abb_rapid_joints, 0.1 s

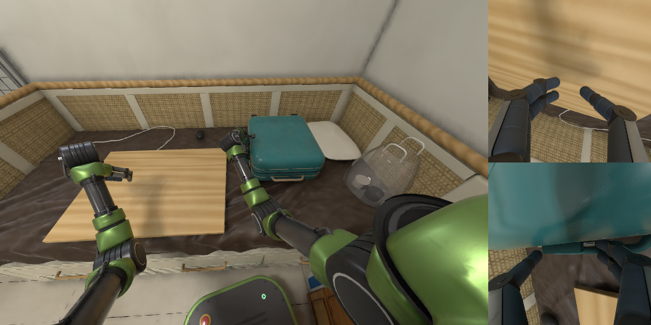R joints -8 36 77 -50 -57 -148, 796 -259 104, 37 -45 -81, -80 29 -52, 83, tips 0 -51 146, 12 47 147, -12 50 147. L joints 12 37 95 -17 -102 -114, 692 338 140, 32 -29 -90, 23 95 -22, 30, tips 0 24 145, 12 -23 146, -12 -23 146. Torso joints 216. Base. Head -18 46. Camera 111 -24 701, 66 -21 -72, -31 -95 0
T_ROB_R: MoveAbsJ [-8.1,35.8,76.9,-49.8,-56.6,-147.7], vmax, fine, tool0;
T_ROB_R: g_MoveTo 82.7;
T_ROB_R: Set_thumb [0.0,-51.2,145.5];
T_ROB_R: Set_index [11.5,47.0,147.0];
T_ROB_R: Set_middle [-11.5,50.0,146.8];
T_ROB_L: MoveAbsJ [12.4,36.7,95.4,-17.5,-102.0,-113.8], vmax, fine, tool0;
T_ROB_L: g_MoveTo 30.1;
T_ROB_L: Set_thumb [0.0,24.2,145.3];
T_ROB_L: Set_index [11.5,-22.8,146.4];
T_ROB_L: Set_middle [-11.5,-23.3,146.2];
Set_torso [215.7];
Set_base [0.0,0.0,0.0];
Set_head [-17.9,46.0];

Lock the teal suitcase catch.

T_ROB_R: MoveAbsJ [-8.6,35.0,77.1,-53.5,-56.3,-144.7], vmax, fine, tool0;
T_ROB_R: g_MoveTo 79.9;
T_ROB_R: Set_thumb [0.0,-50.7,145.3];
T_ROB_R: Set_index [11.5,41.0,147.0];
T_ROB_R: Set_middle [-11.5,50.3,146.6];
T_ROB_L: Set_thumb [0.0,24.8,145.1];
T_ROB_L: Set_index [11.5,-22.6,146.4];
T_ROB_L: Set_middle [-11.5,-23.1,146.2];
